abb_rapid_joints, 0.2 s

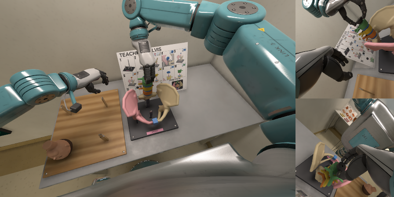R joints 104 14 -96 64 128 -111 -125, 464 -102 265, -1 3 -100, -100 1 1, 36, tips 15 21 125, 24 72 125, 6 72 126. L joints 66 49 -65 125 42 -56 29, 500 100 220, 31 -11 -95, -66 69 -29, 32, tips 15 -23 125, 23 -70 126, 7 -70 125. Torso joints 294. Base. Head -15 55. Camera 143 -19 576, 55 -15 -82, -26 -97 0
T_ROB_R: MoveAbsJ [104.2,13.8,-95.9,63.6,128.2,-111.2,-125.2], vmax, fine, tool0;
T_ROB_R: g_MoveTo 35.9;
T_ROB_R: Set_thumb [14.5,21.3,124.6];
T_ROB_R: Set_index [24.1,71.8,125.4];
T_ROB_R: Set_middle [6.4,72.4,125.6];
T_ROB_L: MoveAbsJ [66.4,49.1,-64.9,125.0,42.3,-55.9,28.8], vmax, fine, tool0;
T_ROB_L: g_MoveTo 31.8;
T_ROB_L: Set_thumb [14.8,-23.4,124.6];
T_ROB_L: Set_index [23.5,-70.4,125.8];
T_ROB_L: Set_middle [6.5,-70.0,125.2];
Set_torso [294.2];
Set_base [0.0,0.0,0.0];
Set_head [-14.9,55.1];

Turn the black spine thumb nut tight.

T_ROB_R: MoveAbsJ [107.4,9.5,-101.4,62.9,125.6,-115.3,-140.4], vmax, fine, tool0;
T_ROB_R: g_MoveTo 36.2;
T_ROB_R: Set_thumb [14.7,20.5,124.6];
T_ROB_R: Set_index [24.1,72.3,125.4];
T_ROB_R: Set_middle [6.3,72.5,125.5];
T_ROB_L: MoveAbsJ [66.5,48.9,-64.9,125.0,42.3,-56.0,28.8], vmax, fine, tool0;
T_ROB_L: g_MoveTo 31.5;
T_ROB_L: Set_thumb [14.9,-23.2,124.6];
T_ROB_L: Set_middle [6.5,-70.7,125.5];
Set_base [-0.2,0.1,0.0];
